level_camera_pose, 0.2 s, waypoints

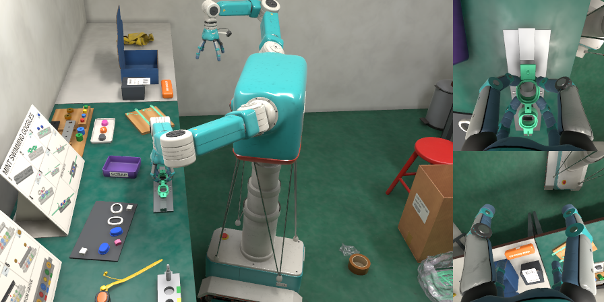R -46 788 2021, 1 100 0, -82 1 -58, 126, tips 0 -73 123, 72 0 123, 0 72 123, -72 0 123. L -198 1002 1324, 0 100 -1, 61 1 80, 38, tips 0 25 123, 26 0 123, 0 -26 123, -25 0 123. Base. Camera 1043, 2 55 83, 100 -4 0
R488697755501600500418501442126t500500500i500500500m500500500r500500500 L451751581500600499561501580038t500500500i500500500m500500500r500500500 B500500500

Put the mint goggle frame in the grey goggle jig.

L451753581500600499561501579023t500486494i481500491m500520491r519500491
